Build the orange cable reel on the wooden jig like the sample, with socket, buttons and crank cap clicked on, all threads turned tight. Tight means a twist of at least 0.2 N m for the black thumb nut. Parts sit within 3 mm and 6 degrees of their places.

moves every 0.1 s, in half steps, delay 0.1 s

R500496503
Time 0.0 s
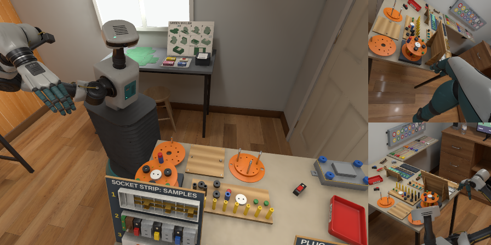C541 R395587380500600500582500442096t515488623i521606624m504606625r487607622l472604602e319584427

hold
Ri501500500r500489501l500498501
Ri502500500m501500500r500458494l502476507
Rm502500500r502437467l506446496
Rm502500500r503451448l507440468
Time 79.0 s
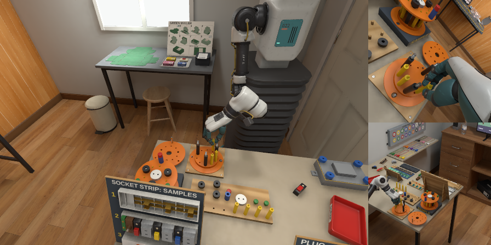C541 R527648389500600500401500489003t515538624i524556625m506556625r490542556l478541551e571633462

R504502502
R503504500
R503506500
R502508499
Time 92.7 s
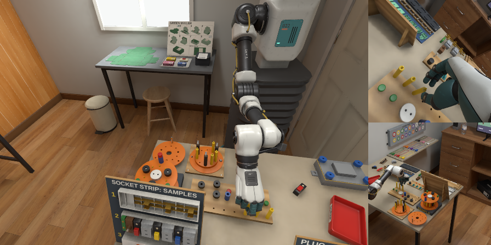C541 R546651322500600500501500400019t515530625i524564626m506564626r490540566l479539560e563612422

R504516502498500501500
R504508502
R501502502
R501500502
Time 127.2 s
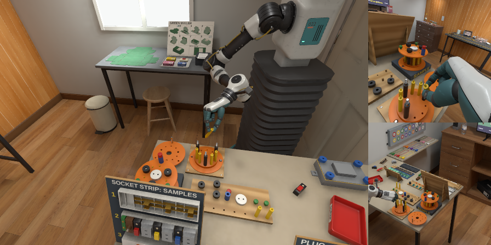C541 R524635393484582444405472486000t515536624i516559625m506545563r490543556l478542551e541614501

R495526504477524480500
R497524502477524480500
R497524502478524481500
R500522503480522480500
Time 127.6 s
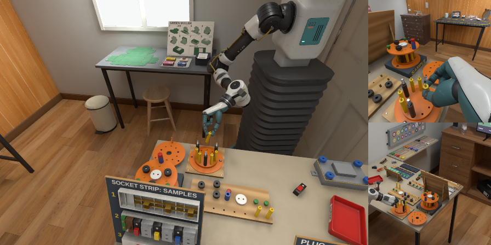C541 R522641393485573434401486507000t515536624i516559625m506545563r490543556l478542551e547618502

R500522503482520483500
R497526502490512490500
R497528502
R498518501
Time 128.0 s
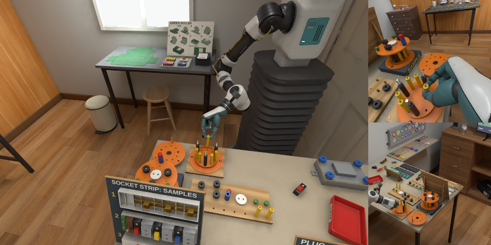C541 R521646394485569429402496517000t515536624i516559625m506545563r490543556l478542551e551620503

R500506500500500500500
hold
hold
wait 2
R503484498
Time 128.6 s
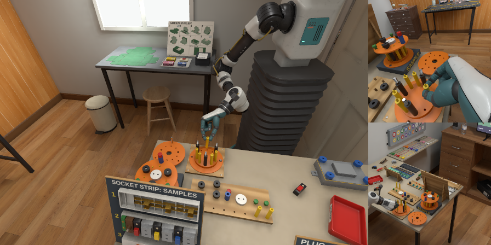C541 R521647394485569429402496517000t515536624i516559625m506545563r490543556l478542551e551620503

R503468498
R502456499
R502452499
R503454498
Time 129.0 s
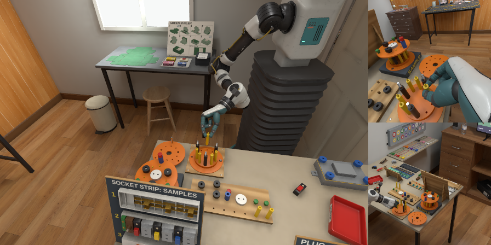C541 R521640394485569429402496517000t515536624i516559625m506545563r490543556l478542551e545617502

R503462498t502509497
R502478499
hold
hold
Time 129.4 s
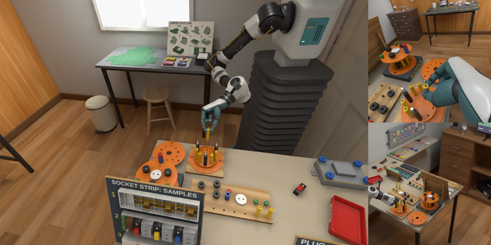C541 R521635394485569429402496517000t515537624i516559625m506545563r490543556l478542551e541613502

R503498498
hold
hold
B499495498
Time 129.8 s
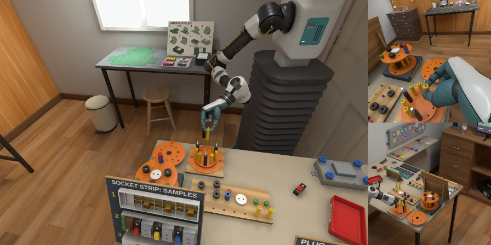C541 R521635394485569429402496517000t515537624i516559625m506545563r490543556l478542551e542614501

B498485495
B497475492
B495468490
B494464489
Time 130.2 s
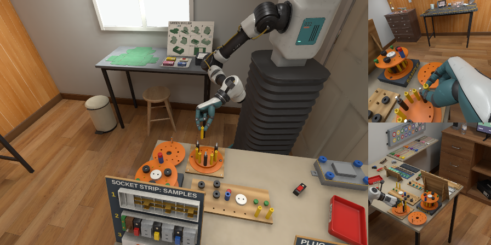C541 R510635397483569430402496519000t515537624i516559625m506545563r490543556l478542551e532613505

B495463489
B496467490
B496474492
B497484495
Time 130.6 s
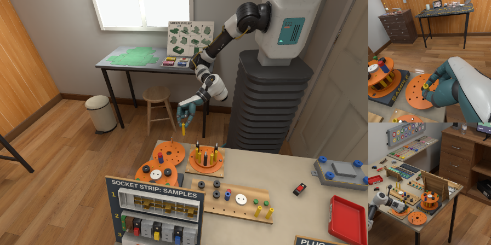C541 R492635404482569430402496522000t515537624i516559625m506545563r490543556l478542551e519614511

hold
hold
hold
hold
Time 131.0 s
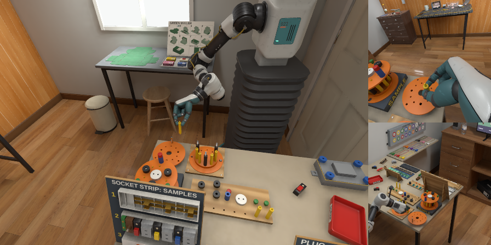C541 R492634405481569430403496522000t515537624i516559625m506545563r490543556l478542551e519614511

hold
hold
hold
hold
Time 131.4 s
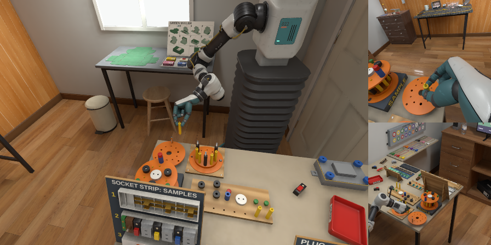C541 R491635405481569430403496522000t515537624i516559625m506545563r490543556l478542551e518614511

Rt501508498
hold
hold
R505498496
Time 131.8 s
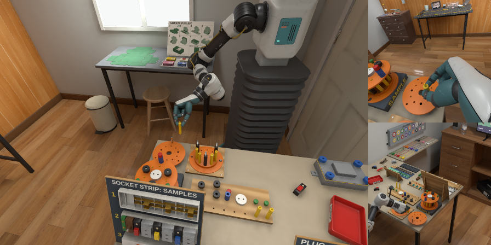C541 R492635405481569430403496522001t515536625i516559625m506545563r490543556l478542551e518614511

R514496495
R523496490500490500500
R528494487500476500500
R534494485500464500500
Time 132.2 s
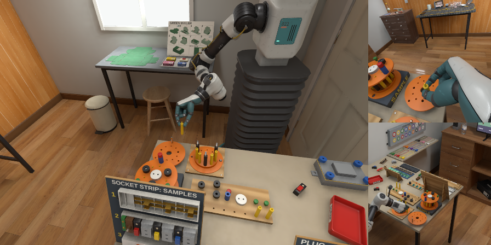C541 R495634403487569429401496514000t515536625i516559625m506545563r490543556l478542551e518614512

R541494481500462500500
R547500479500460500500
R547504477500460500500
R546510478500462500500
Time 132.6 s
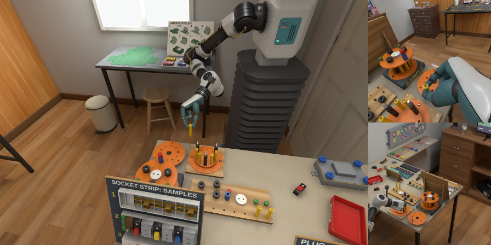C541 R505635399508569428401496485000t515536625i516559625m506545563r490543556l478542551e512606516

R541516479500462500500
R540522480500460500500
R537524479500460500500
R534528482502462499500
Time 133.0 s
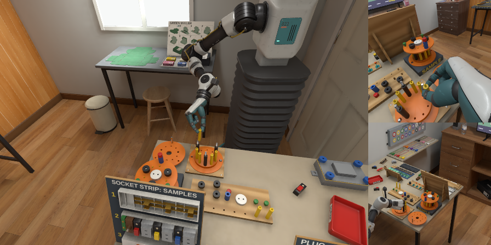C541 R514639396528569433409496458001t515536625i516559625m506545563r490543556l478542551e510603517

R529526483502462499500
R525528486500472500500
R520532490
R517526492
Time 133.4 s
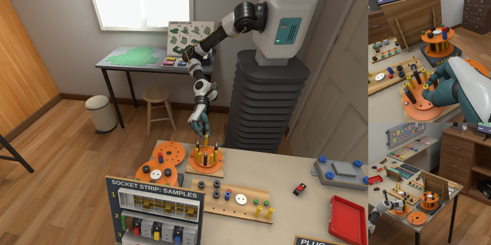C541 R519646393540569440419496441001t515536625i516559625m506545563r490543556l478542551e514608517

hold
hold
hold
hold
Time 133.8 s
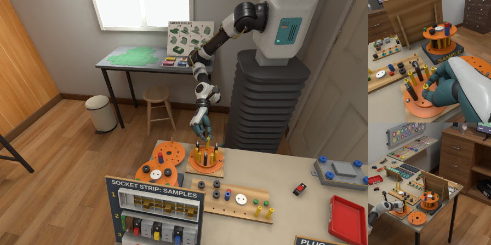C541 R520648393540569440419496441001t515536625i516559625m506545563r490543556l478542551e518611517

hold
R500502500500500497500
R498504501499500496500
R500504500
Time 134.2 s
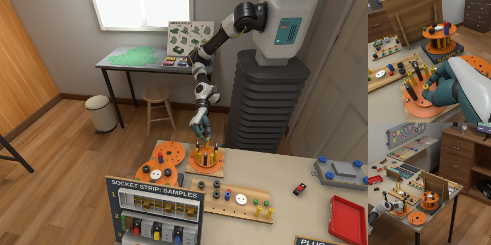C541 R520648393541568440419497441001t515536625i516559625m506545563r490543556l478542551e517610517

R502502499
R503502498
R503504498
R502504499
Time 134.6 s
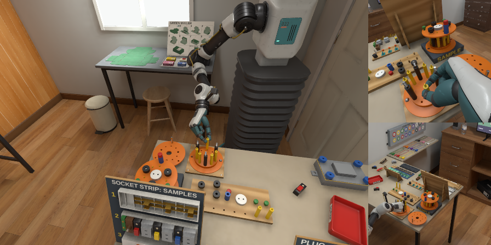C541 R520649393542568440419497441001t515536625i516559625m506545563r490543556l478542551e518611517

R502504499
R502504499
hold
R502500496
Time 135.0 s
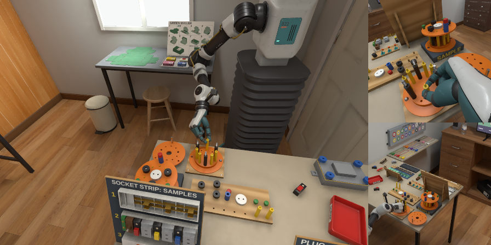C541 R520650394542568439419497441001t515536625i516559625m506545563r490543556l478542551e519612517

hold
R502500499
hold
R502498499
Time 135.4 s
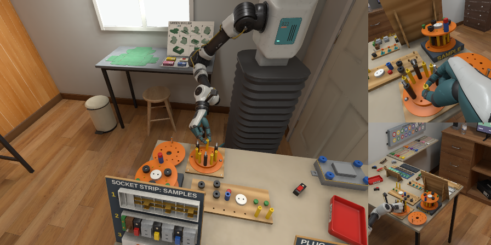C541 R520651393542568440419497441001t515536625i516559625m506545563r490543556l478542551e519612517

hold
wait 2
R502498496
hold
R503498498t500508498i502491497
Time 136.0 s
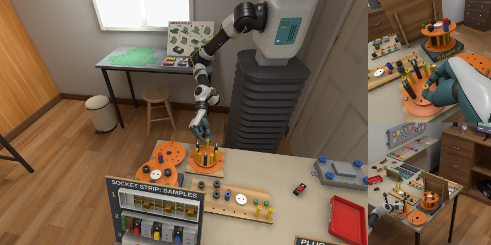C541 R520651393542568440419497441001t515536625i516559625m506545563r490543556l478542551e519613517

hold
hold
R502502499
R502508499
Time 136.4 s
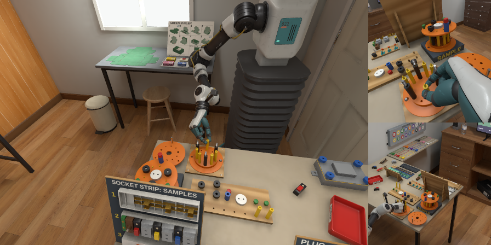C541 R520651393542568440419497441001t515536625i517558625m506545563r490543556l478542551e520613517

hold
hold
hold
Rt500506498i501493498
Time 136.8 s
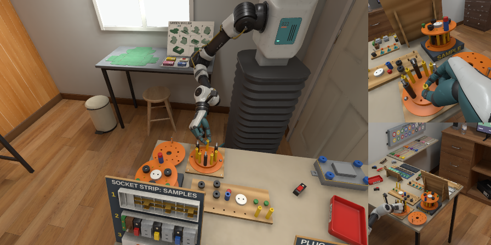C541 R520652393542568439419497441001t515536625i517558625m506545563r490543556l478542551e521613517

Rt500502499i500498499
Rt500499500i500501500
Rt500497500i500503500
Rt500495500i500505500
Rt500494500i499505500m500499505r500500503l501498502
Rt500496500i499502500m500499504r500499504l500499503
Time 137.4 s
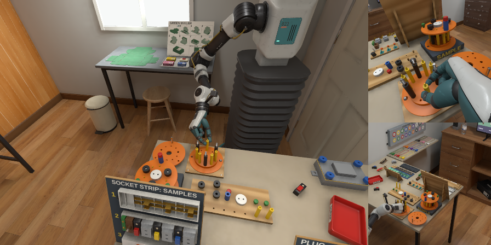C541 R520652393542568440419497441008t516531625i516564625m506545564r490543557l478541551e521614517

Ri499500500m500499507r500498507l501498505
R502496499m500500504r500499504
R500488503m500501504r500501503l500500502
R495480506m500500502r500500502l500500502
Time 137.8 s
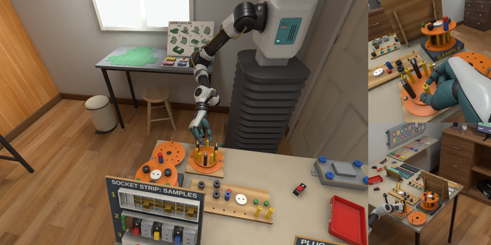C541 R520651394541568439419497441010t516529625i515564625m506544570r490541563l479540556e519612517

R493468510m500500502r500500502
R493460510t500501500m500500502l500500502
R496462505m500500502r500499501
R500470503r500499501
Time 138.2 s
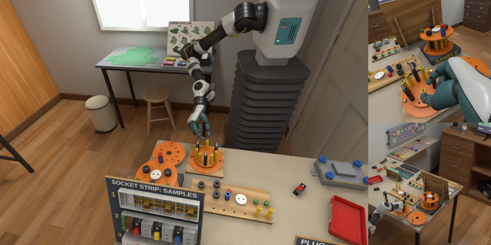C541 R518644396542568440419497441009t516530625i515564625m507544573r490541565l478540558e506598517

R497474502501502502500m500500501r500499501
R500474500500500500500m500500501l501499501e419376443
R508482497499498498500e438398444
Re474454469
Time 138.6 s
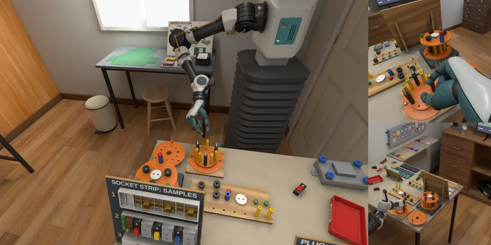C541 R518640397542568440419497441009t516530625i515564625m507544574r490540566l479539560e492577508

hold
hold
hold
hold
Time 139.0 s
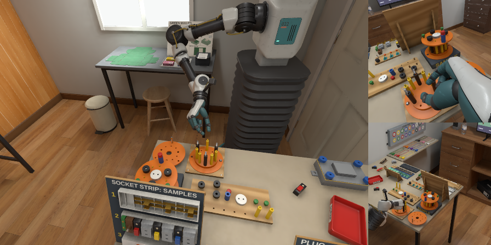C541 R518639397542568440419498441009t516530625i515564625m507544574r490540566l479539560e491576507

Rt499499500i500501501
Rt499493501i500509502m499500507
Rt499480502i499523502m498507527
Rt500467500i506533499m498533545
Rt501467497i506530497m499554541
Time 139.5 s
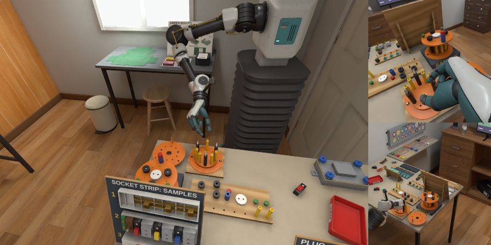C541 R518640396542568440419498441032t514517627i515581628m506546594r490540566l479539560e491576507

Rt501477496i506519496m500546521
Ri504508498m503528503
Rt500496499m502514499
hold
